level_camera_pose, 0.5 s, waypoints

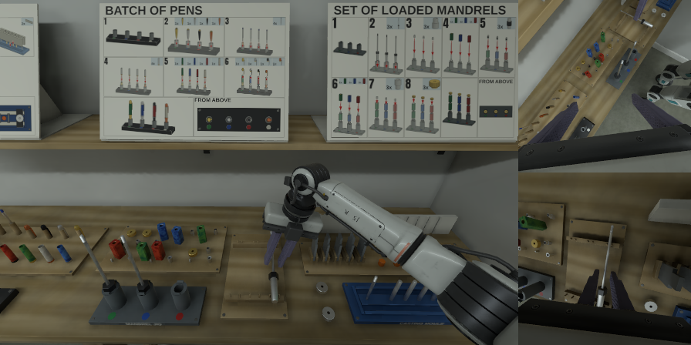R 39 504 395, -25 97 0, 97 25 -1, 26. L -458 268 273, 26 94 23, 66 0 -75, 128. Base. Head 4 31. Camera 1366, 0 52 86, 100 0 0
R510626349475597500597525499026 L386567318526594523566500425128 B500500500 E500500

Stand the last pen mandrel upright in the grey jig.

R509628349474597500597526499000 L386567318526594523567500426128 B499500500 E503501
